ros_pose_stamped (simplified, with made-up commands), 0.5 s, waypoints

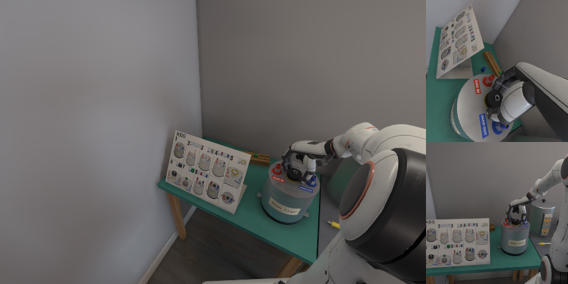R 506 -210 241, 0 0 -100, 94 35 0, 56, tips 21 26 177, 34 104 178, 9 101 178, -14 57 94, -30 55 85. Base. Camera 27 152 787, 79 -3 -61, -4 -100 0
pose: {position: {x: 0.5056, y: -0.2099, z: 0.2413}, orientation: {x: 0.569, y: 0.822, z: 0.002, w: 0.001}}
gripper: {position: 0.0557}
thumb: {thumb_x: 0.0214, thumb_y: 0.0256, thumb_z: 0.1767}
index: {index_x: 0.0338, index_y: 0.1040, index_z: 0.1782}
middle: {middle_x: 0.0087, middle_y: 0.1012, middle_z: 0.1782}
ring: {ring_x: -0.0141, ring_y: 0.0571, ring_z: 0.0938}
little: {little_x: -0.0302, little_y: 0.0555, little_z: 0.0846}
base: {forward: 0.0000, left: 0.0000, turn_left: 0.000}

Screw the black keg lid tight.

pose: {position: {x: 0.5054, y: -0.2101, z: 0.2413}, orientation: {x: 0.569, y: 0.822, z: 0.001, w: 0.001}}
gripper: {position: 0.0338}
thumb: {thumb_x: 0.0233, thumb_y: 0.0512, thumb_z: 0.1720}
index: {index_x: 0.0322, index_y: 0.0892, index_z: 0.1757}
middle: {middle_x: 0.0088, middle_y: 0.0914, middle_z: 0.1743}
ring: {ring_x: -0.0141, ring_y: 0.0571, ring_z: 0.0898}
little: {little_x: -0.0302, little_y: 0.0565, little_z: 0.0816}
base: {forward: 0.0001, left: 0.0000, turn_left: 0.000}
